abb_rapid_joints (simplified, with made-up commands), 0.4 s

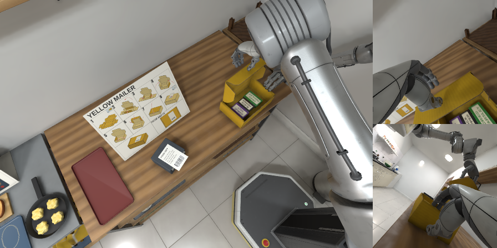R joints 43 50 -92 56 7 75 39, 558 -237 60, -1 71 -71, -1 71 71, 51, tips 13 19 134, 25 87 136, 6 86 135, -11 84 132. L joints 116 18 -125 99 69 -46 122, 655 -83 257, -7 0 -100, -99 -8 7, 30, tips 15 -28 134, 25 -74 135, 7 -74 135, -11 -74 132. Torso joints 837. Base. Camera 311 451 916, 37 -22 -90, -59 -80 -5
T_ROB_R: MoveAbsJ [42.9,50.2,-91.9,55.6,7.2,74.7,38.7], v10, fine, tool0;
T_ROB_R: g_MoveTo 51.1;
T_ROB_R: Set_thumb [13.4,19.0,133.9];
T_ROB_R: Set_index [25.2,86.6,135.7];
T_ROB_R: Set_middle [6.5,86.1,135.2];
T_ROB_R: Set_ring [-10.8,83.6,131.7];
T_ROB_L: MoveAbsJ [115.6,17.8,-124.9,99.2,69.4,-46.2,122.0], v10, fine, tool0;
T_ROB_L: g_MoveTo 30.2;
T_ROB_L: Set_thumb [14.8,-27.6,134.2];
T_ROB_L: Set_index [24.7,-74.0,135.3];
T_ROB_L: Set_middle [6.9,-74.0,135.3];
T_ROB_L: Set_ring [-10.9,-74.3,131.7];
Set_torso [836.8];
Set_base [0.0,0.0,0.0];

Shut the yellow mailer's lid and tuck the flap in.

T_ROB_R: MoveAbsJ [42.8,49.3,-92.4,54.4,7.0,74.5,38.7], v20, fine, tool0;
T_ROB_R: g_MoveTo 36.1;
T_ROB_R: Set_thumb [13.8,19.4,134.3];
T_ROB_R: Set_index [24.3,77.9,134.7];
T_ROB_R: Set_middle [6.6,78.3,135.3];
T_ROB_R: Set_ring [-11.8,82.6,130.7];
T_ROB_L: MoveAbsJ [112.8,17.3,-125.7,98.9,65.6,-46.3,124.2], v80, fine, tool0;
T_ROB_L: g_MoveTo 30.4;
T_ROB_L: Set_thumb [14.5,-26.9,133.9];
T_ROB_L: Set_index [25.5,-73.6,135.8];
T_ROB_L: Set_middle [7.3,-73.7,135.2];
Set_base [0.1,0.0,0.0];
